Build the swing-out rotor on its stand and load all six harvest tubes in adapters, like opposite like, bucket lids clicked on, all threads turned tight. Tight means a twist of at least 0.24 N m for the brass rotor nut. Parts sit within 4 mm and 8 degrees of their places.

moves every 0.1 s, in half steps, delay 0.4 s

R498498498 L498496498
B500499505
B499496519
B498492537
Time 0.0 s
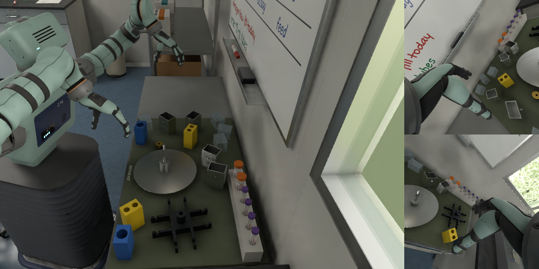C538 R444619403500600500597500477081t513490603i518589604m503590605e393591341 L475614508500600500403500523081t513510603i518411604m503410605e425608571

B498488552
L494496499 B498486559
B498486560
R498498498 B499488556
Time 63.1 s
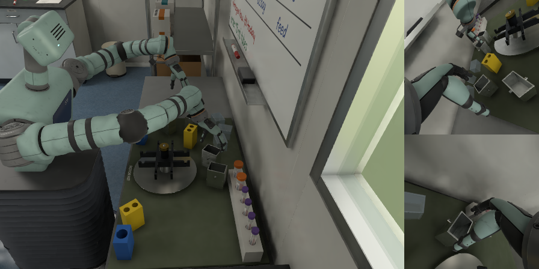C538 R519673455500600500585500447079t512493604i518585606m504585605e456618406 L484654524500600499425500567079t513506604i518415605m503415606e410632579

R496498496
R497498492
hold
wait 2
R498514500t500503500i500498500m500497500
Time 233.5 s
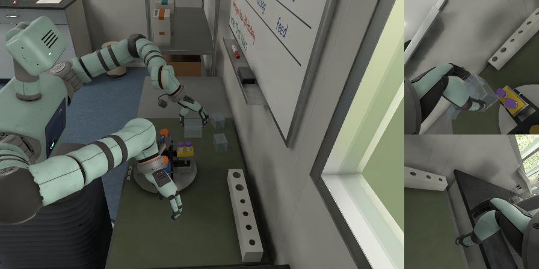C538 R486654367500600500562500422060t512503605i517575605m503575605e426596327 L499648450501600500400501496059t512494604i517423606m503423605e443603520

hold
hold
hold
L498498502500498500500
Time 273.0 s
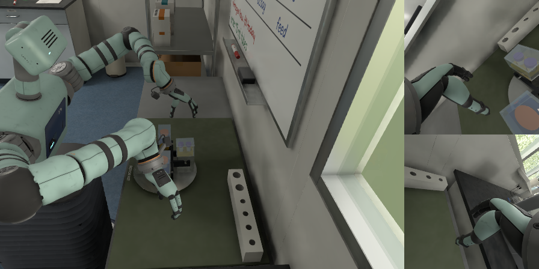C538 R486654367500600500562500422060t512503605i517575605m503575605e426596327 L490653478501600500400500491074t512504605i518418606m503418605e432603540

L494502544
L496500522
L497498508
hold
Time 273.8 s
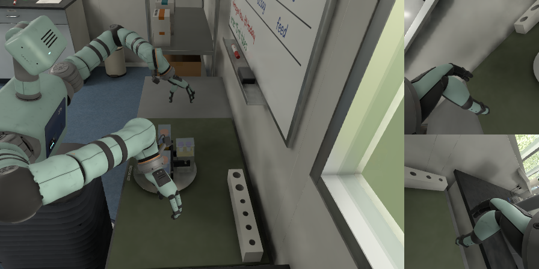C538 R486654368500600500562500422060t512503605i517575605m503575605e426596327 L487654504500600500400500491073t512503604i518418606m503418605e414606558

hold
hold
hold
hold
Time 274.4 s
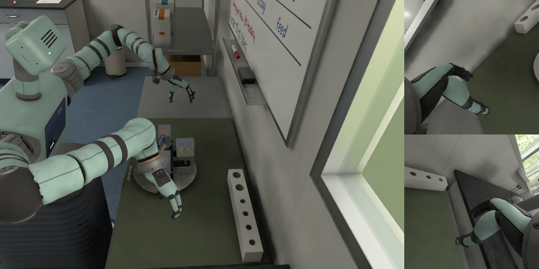C538 R486654368500600500562500422060t512503605i517575605m503575605e426596327 L487654504500600500400500491073t512504604i518418606m503418605e414606558

done
